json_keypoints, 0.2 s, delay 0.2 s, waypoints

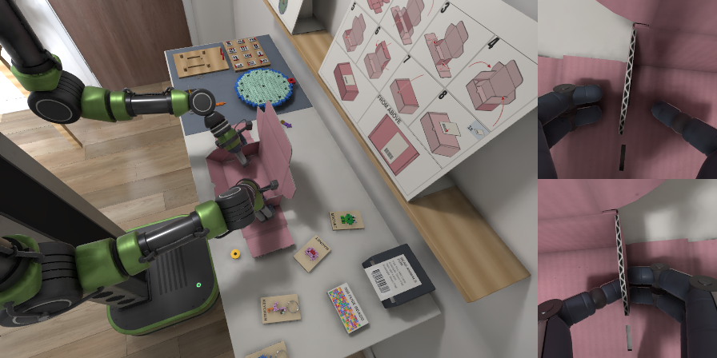R 473 -99 13, 46 0 -89, 1 -100 0, 0, tips 0 -8 127, 12 7 129, -12 7 131. L 470 109 10, 45 1 -89, 1 -100 0, 47, tips 0 32 129, 12 -31 131, -12 -32 130. Base. Camera 346 -415 723, 20 49 -85, 95 -32 3
{"right": {"points": [418.2, -99.4, 119.7, 473.3, -89.3, 13.1, 473.4, -109.3, 13.2], "thumb": [0.0, -7.7, 127.5], "index": [11.5, 6.9, 129.4], "middle": [-11.5, 6.7, 130.7]}, "left": {"points": [415.9, 107.9, 117.3, 470.7, 75.3, 10.3, 469.9, 142.1, 10.4], "thumb": [0.0, 32.3, 129.4], "index": [11.5, -31.2, 130.8], "middle": [-11.5, -32.0, 130.3]}, "base": [0.0, 0.0, 0.000]}

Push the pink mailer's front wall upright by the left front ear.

{"right": {"points": [418.0, -100.1, 117.0, 472.0, -89.3, 9.9, 472.1, -109.3, 9.8], "thumb": [0.0, 2.4, 121.4], "index": [11.5, -2.1, 125.3], "middle": [-11.5, -7.3, 119.7]}, "left": {"points": [412.6, 109.3, 138.7, 466.8, 76.2, 31.5, 466.1, 143.2, 31.5], "thumb": [0.0, 32.3, 129.3], "index": [11.5, -31.3, 130.7], "middle": [-11.5, -31.5, 130.4]}, "base": [0.1, 0.0, 0.000]}
